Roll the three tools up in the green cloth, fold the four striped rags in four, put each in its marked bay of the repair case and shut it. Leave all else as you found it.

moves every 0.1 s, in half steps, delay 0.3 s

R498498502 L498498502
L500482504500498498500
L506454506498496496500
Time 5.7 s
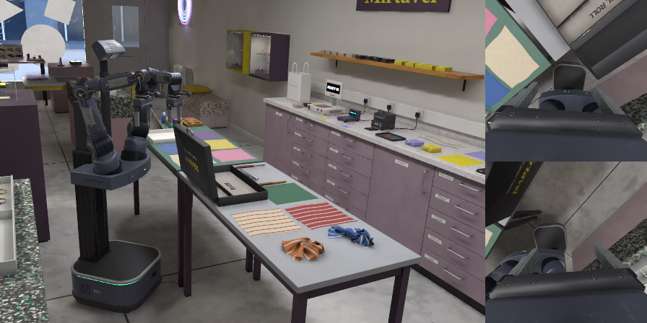C518 R380634827500600500469500405110e305595837 L409647907500600500469500405110e365594972

L507434509496494494500
L509430509497492492500
L525430520499488490500
L548432537499484486500
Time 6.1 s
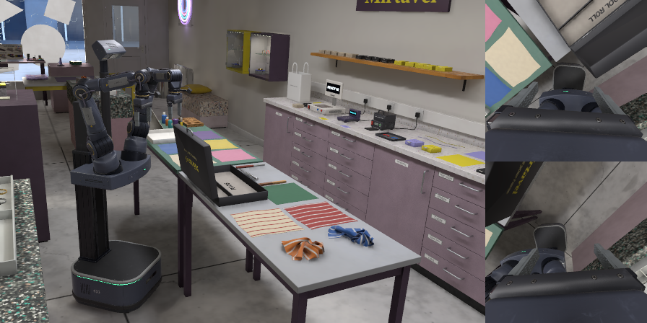C518 R380634827500600500469500405110e305595837 L410640908502600499471500404110e365593972

L563436552499480484500
L568434559499476482500
L566434555499478482500
L566434555499478480500
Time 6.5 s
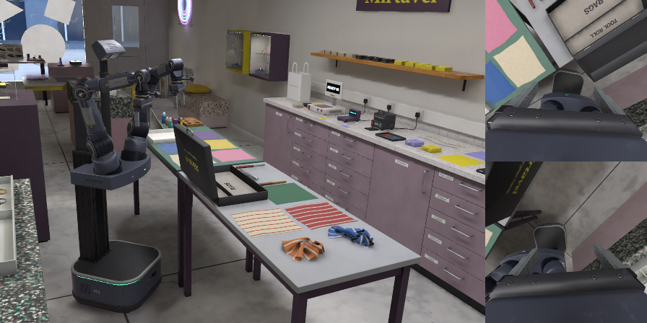C518 R380634827500600500469500405110e305595837 L418626913510599498481500402110e365593972

L566434557499478480500
L566434557499478482500
L549450541499482486500
L523476520
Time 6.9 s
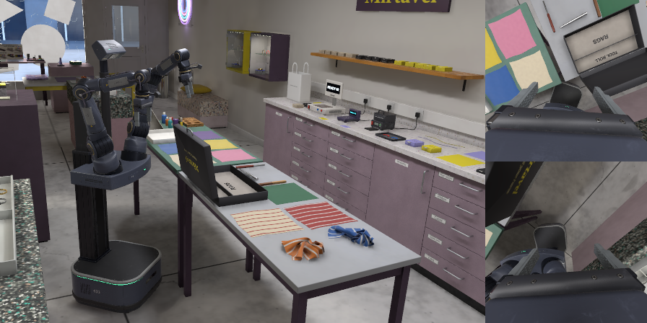C518 R380634827500600500469500405110e305595837 L432612925524597500497501400110e367594970

hold
hold
hold
hold
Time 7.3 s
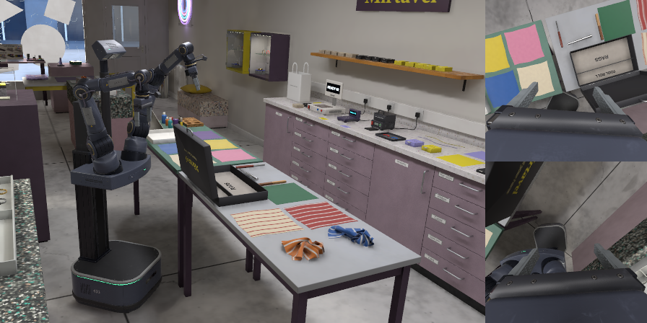C518 R380634827500600500469500405110e305595837 L441604932531595502507500400110e371595966

hold
hold
L496498502
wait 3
B500499497
B501498489
B501495478
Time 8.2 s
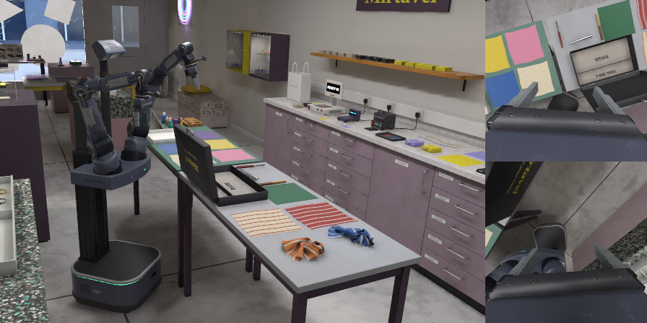C518 R380634827500600500469500405110e305595837 L441604932531595502507500400110e371595967

B502493466
B502491455
B502489446
B502487437
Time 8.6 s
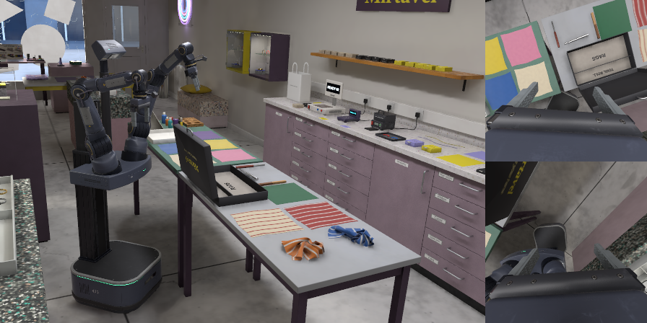C518 R376634823500600500465500406110e303595837 L441604925531595501503500400110e373595964

B503485431
B503484425
B503484423
B503483420
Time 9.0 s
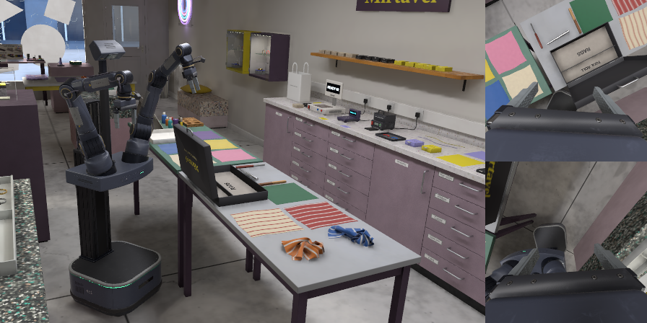C518 R359634809500600500450500413110e290595835 L440604899531595496486500401110e378595950

B503483419
B503483420
B503484424
B503485428
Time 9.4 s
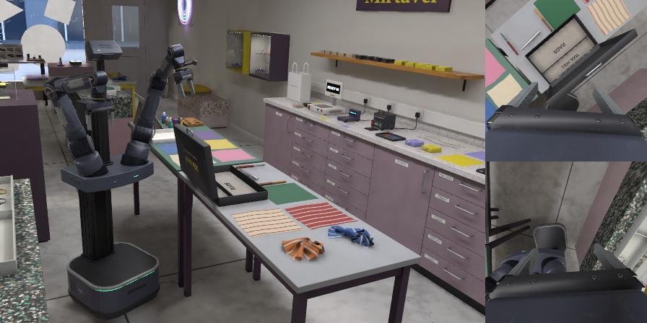C518 R336634796500600500434500425110e271595836 L433604868529595490467500406110e383595928

B502486434
B502488440
B502490450
B502492462
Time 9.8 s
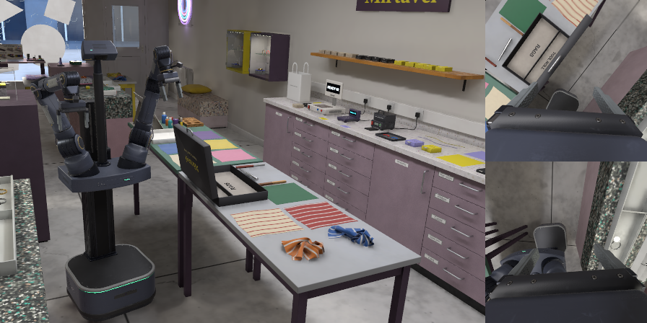C518 R307634788500600500419500442110e253595841 L417604836526595484447500415110e382595906

B502494472
B501497483
hold
hold
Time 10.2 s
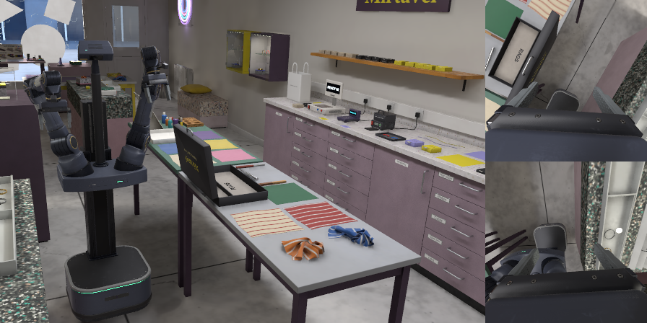C518 R285634786500600500410500456110e241595847 L402604816523595480434500425110e379595891

hold
hold
hold
hold
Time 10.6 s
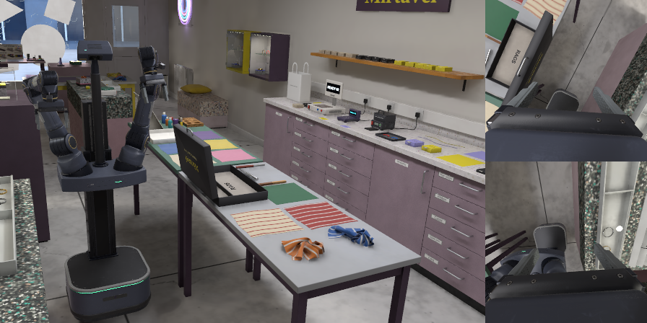C518 R283634786500600500410500457110e239595848 L400604814523595479432500427110e378595889

B503500500
B508500500
B514500500
B519500500
B524500500
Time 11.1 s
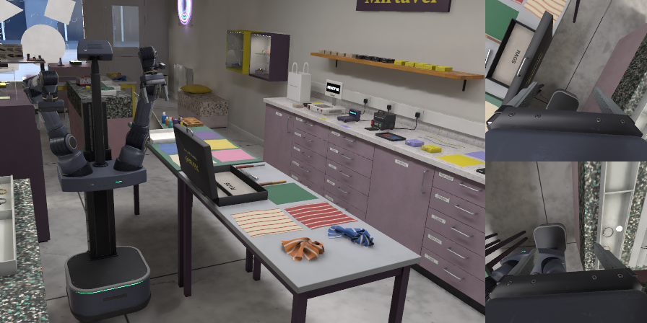C518 R283634786500600500410500457110e239595848 L400604814523595479432500427110e379595888

B529500500
B534500500
B539500500
B542500501
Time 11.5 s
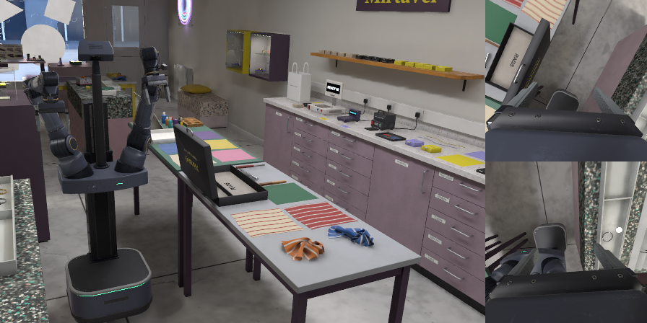C518 R287634778500600500410500457110e242595841 L404604805523595479432500427110e382595881

B547500501
B552500500
B555500500
B559500501
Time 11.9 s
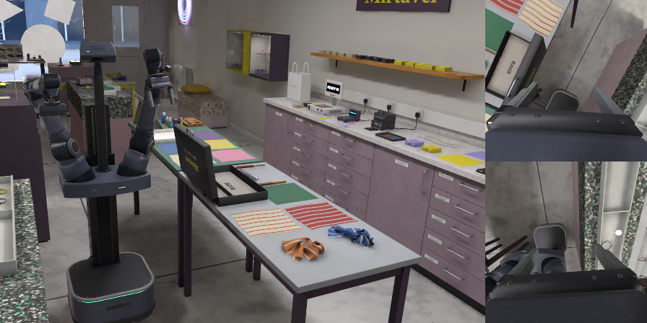C518 R294634763500600500410500457110e249595827 L412604791523595479432500426110e389595867

B563500501
B565500500
B567500500
B571500501
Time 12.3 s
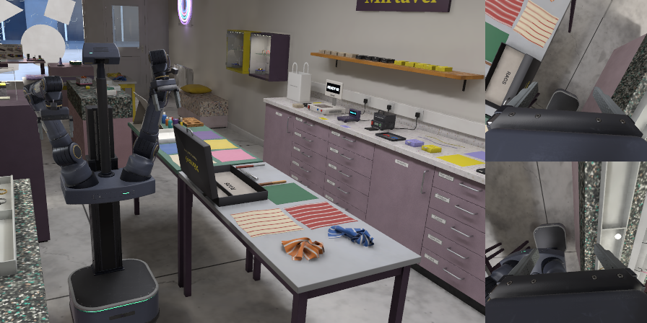C518 R305634741500600500410500457110e259595805 L422604769523595479432500426110e399595846

B571500501
B574500500
B575500500
B577500501
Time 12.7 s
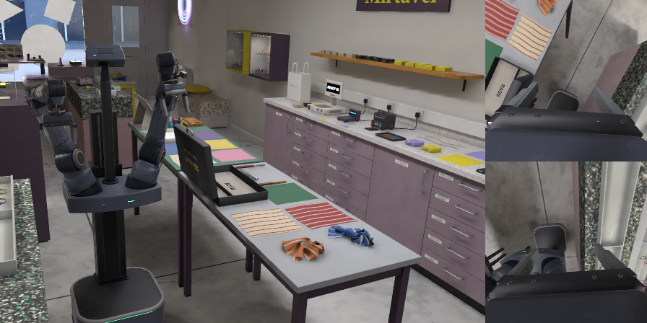C518 R316634718500600500410500457110e271595780 L433604746523595479432500426110e411595821

B577500501
B577500501
B576500500
B576500500
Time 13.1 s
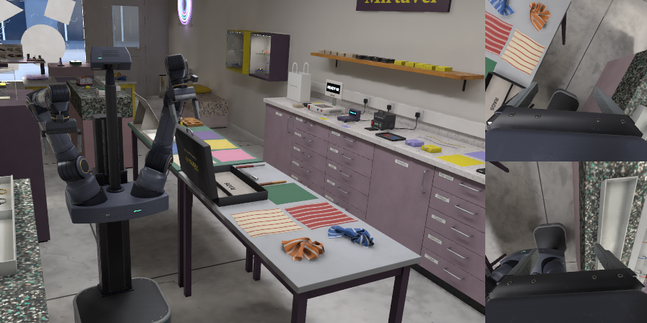C518 R329634689500600500410500457110e285595751 L447604717523595479433500426110e424595792

B575501500
B574501501
B572500501
B570500501
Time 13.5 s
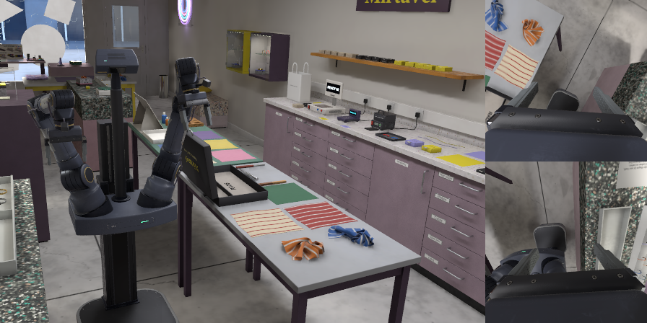C518 R345634656500600500410500457110e299595722 L463604685523595479433500426110e439595763

B568500501
B567500500
B563500500
B559500500
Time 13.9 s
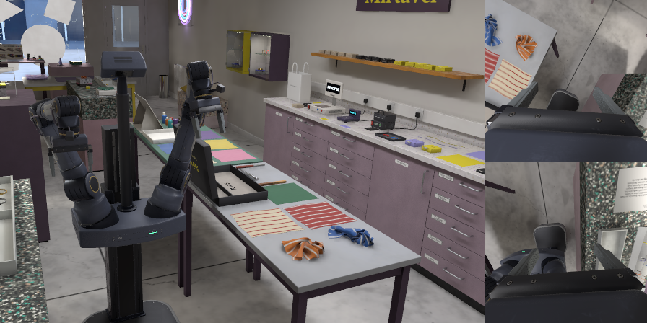C518 R357634632500600500410500457110e313595694 L475604661523595479433500426110e452595736

B558500501
B552500501
B549500500
B543500500
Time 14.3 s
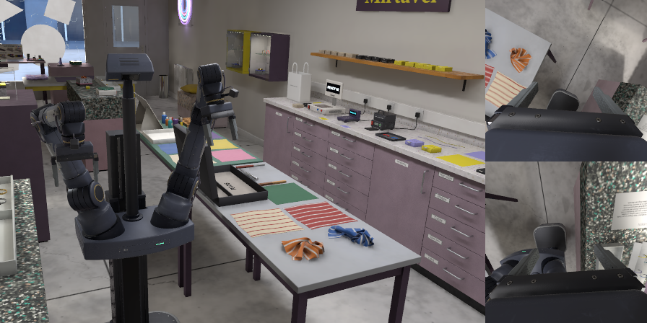C518 R371634605500600500410500457110e325595670 L488604634523595479433500426110e464594711

B539500500
B535500501
B530500500
B525500500
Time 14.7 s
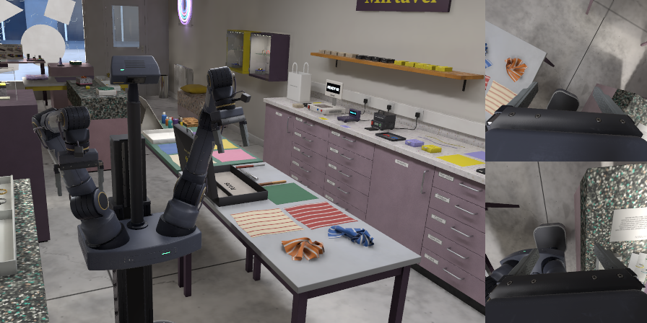C518 R379634587500600500410500456110e334595651 L497604616523595479433500426110e473594693

B520500500
B515500500
B510500500
hold
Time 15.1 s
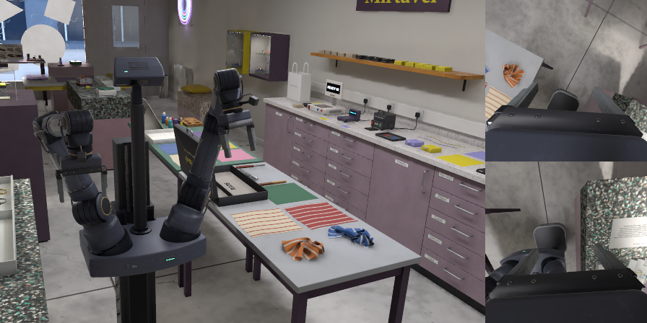C518 R385634576500600500410500456110e340595639 L502604605523595479433500426110e479594681

B504500500
B508500500
B516500500
B524501500
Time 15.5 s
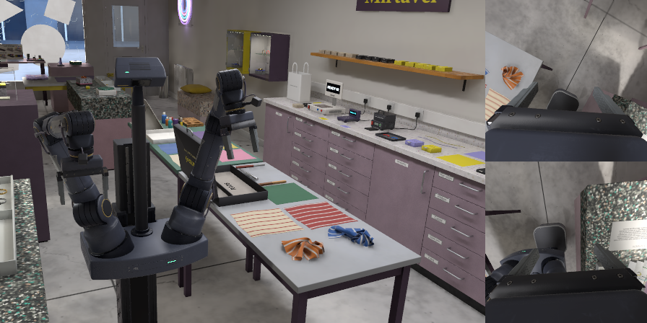C518 R387634573500600500410500456110e342595635 L504604602523595479433500426110e481594677

B532501500
B538501500
B544501500
B550501500
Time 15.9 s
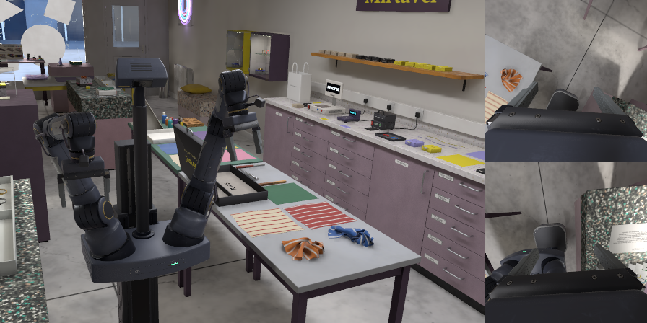C518 R390634566500600500410500456110e345595629 L507604595523595479433500426110e484595671

B556502500
B561502500
B563502500
B568501501
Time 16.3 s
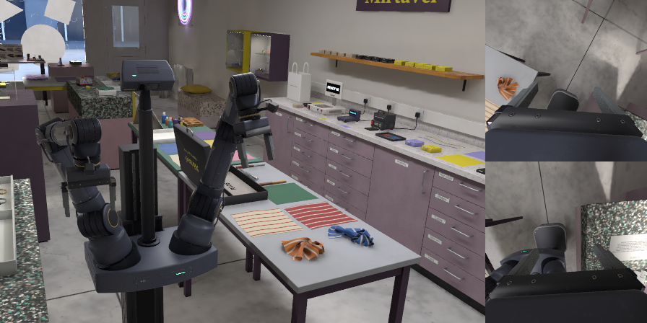C518 R399634549500600500410500456110e353595613 L516604578523595479433500426110e492595655

B571502501
B574502500
B573502499
B575502500
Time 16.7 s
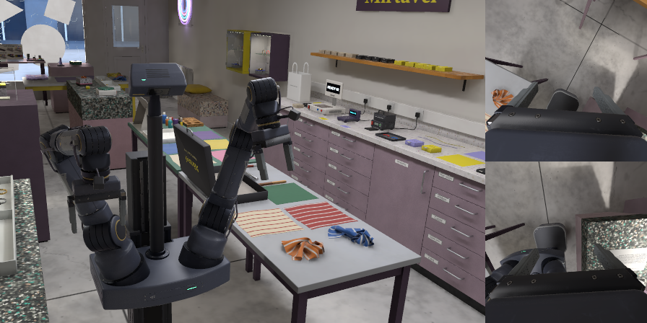C518 R412634525500600500410500456110e365595589 L529604554523595479433500426110e504595631

B573502500
B574502500
B572501500
B567501500
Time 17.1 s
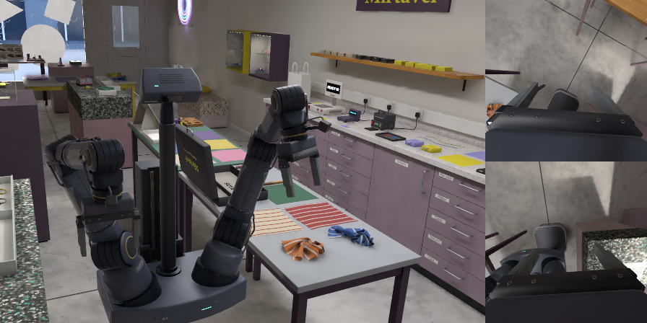C518 R426634497500600500410500456110e380595561 L544604526523595479433500426110e519595604

B564502500
B561502500
B555502501
B552501500
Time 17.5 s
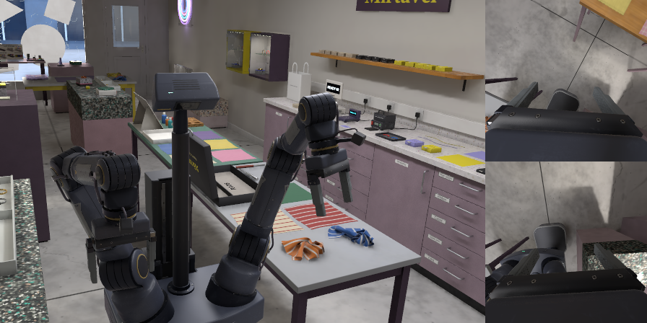C518 R440634470500600500410500456110e394595535 L557604499523595479433500426110e533595577

B545501500
B538501500
B532501500
B525501500
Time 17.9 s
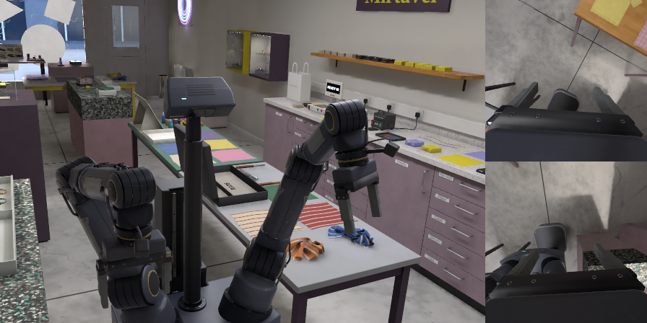C518 R451634449500600500410500456110e405595513 L568604478523595479433500426110e544594555

B517500500
B510500500
hold
hold
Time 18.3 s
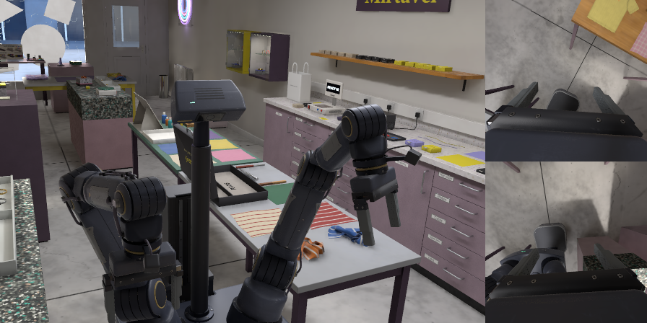C518 R457634438500600500410500456110e412595501 L574604467523595479433500426110e551594543

hold
hold
hold
B502500500
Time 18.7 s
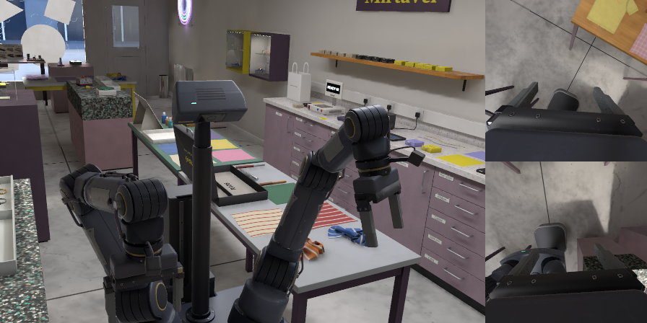C518 R457634437500600500410500456110e413595499 L575604466523595479433500426110e552594541

B508502500
B517505500
B528508499
B538510499
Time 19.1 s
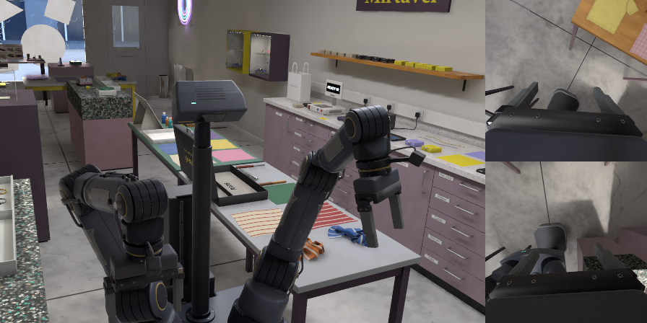C518 R458634437500600500410500456110e413595498 L575604466523595479433500426110e552595540

B547512499
B554514499
B559516498
B564517498
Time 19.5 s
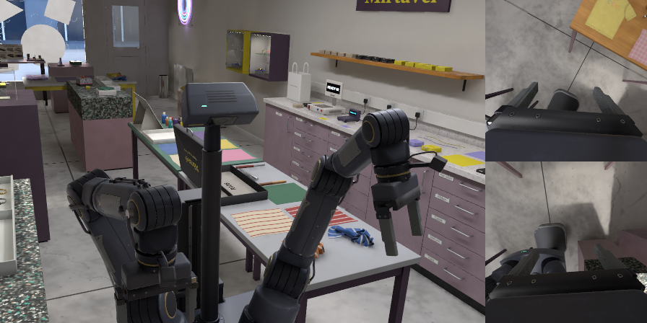C518 R466634427500600500410500456110e420595490 L583604456523595479433500426110e559595532

B567518498
L502500500 B567518499
B565517498
B563516498
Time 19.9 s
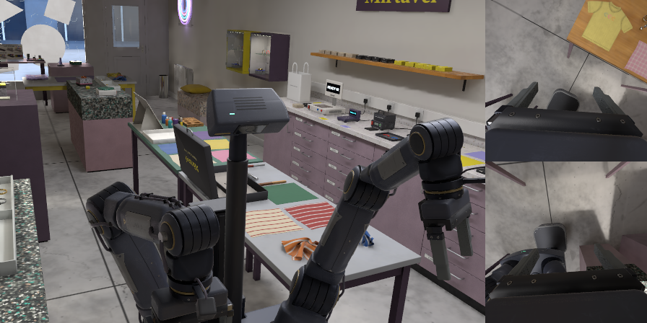C518 R483634407500600500410500457110e437595471 L600604435523595479433500426110e576595512

B558515499
B553515499
B545512499
B538510499
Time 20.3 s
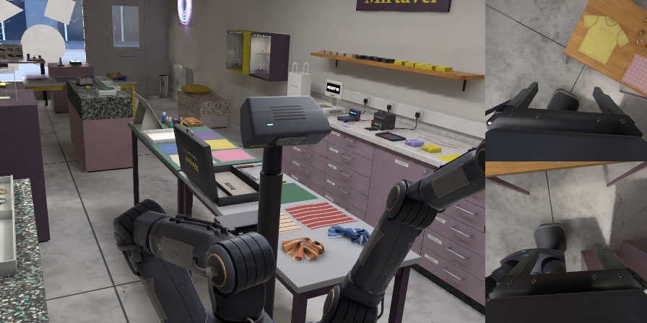C518 R501634385500600500410500457110e455595449 L618604413523595479432500427110e594595490

B527507499
B516505499
hold
B500503500
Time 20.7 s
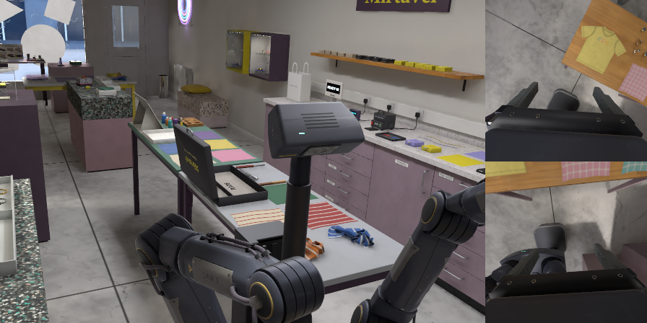C518 R513634370500600500409500458110e468595434 L631604398523595479432500427110e608594474

B499507500
B499512499
B499517498
B499523498
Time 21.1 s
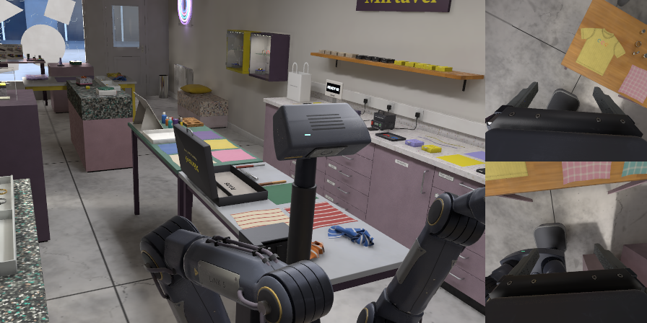C518 R515634369500600500409500458110e471595431 L632604396523595479432500427110e611594471

B498528498
B498533497
B497537497
B497541497
